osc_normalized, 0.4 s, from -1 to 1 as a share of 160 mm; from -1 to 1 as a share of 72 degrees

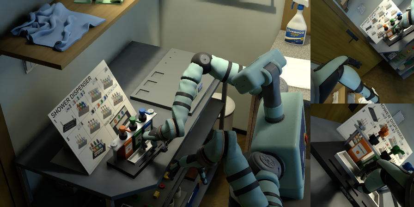R 555 18 40, 13 -9 -99, 97 -21 15, 17, tips 13 24 105, 20 54 105, 5 53 105. L 302 384 315, 0 0 -100, -100 0 0, 81, tips 13 10 103, 18 -89 104, 3 -90 105. Base. Camera 102 1301 1329, 24 -75 -61, -96 -29 -2

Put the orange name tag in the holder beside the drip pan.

[-0.089, 0.033, 0.220, 0.000, 0.000, 0.000, 0.59, 0.005, 0.011, -0.003, 0.000, 0.000, 0.000, 0.000, 0.000, 0.000, -0.002, 0.001, 0.000, 0.000, 0.000, 0.000, -1.00, 0.000, 0.000, 0.000, 0.000, 0.000, 0.000, 0.000, 0.000, 0.000, 0.000, 0.000, 0.000]
